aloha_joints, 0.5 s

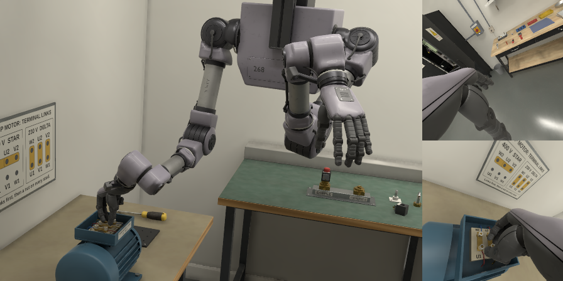R joints 8 2 77 -32 -99 111, 398 -392 227, 0 0 -100, -39 -92 0, 13, tips 15 33 124, 22 61 125, 5 61 125, -11 40 66, -27 37 59. L joints 42 -13 102 -36 -110 20, 564 263 599, 0 0 -100, -80 -61 0, 96, tips 15 12 123, 26 -105 124, 5 -106 125, -16 -106 122, -40 -102 103. Torso joints 719. Base. Camera 1638 436 883, -89 -37 -26, -40 91 7
[0.728, -0.223, 1.779, -0.634, -1.915, 0.352, 1.00, 0.015, 0.012, 0.123, 0.026, -0.105, 0.124, 0.005, -0.106, 0.125, -0.016, -0.106, 0.122, -0.040, -0.102, 0.103, 0.138, 0.035, 1.344, -0.563, -1.728, 1.937, 0.14, 0.015, 0.033, 0.124, 0.022, 0.061, 0.125, 0.005, 0.061, 0.125, -0.011, 0.040, 0.066, -0.027, 0.037, 0.059, 0.719, 0.000, 0.000, 0.000]

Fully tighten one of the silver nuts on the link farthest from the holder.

[0.728, -0.224, 1.779, -0.634, -1.915, 0.352, 1.00, 0.015, 0.012, 0.123, 0.026, -0.105, 0.124, 0.005, -0.106, 0.125, -0.016, -0.106, 0.122, -0.040, -0.102, 0.103, -0.002, 0.039, 1.497, -0.605, -1.407, 1.477, 0.13, 0.015, 0.032, 0.124, 0.022, 0.061, 0.125, 0.005, 0.061, 0.125, -0.012, 0.040, 0.066, -0.027, 0.038, 0.059, 0.719, 0.000, 0.000, 0.000]
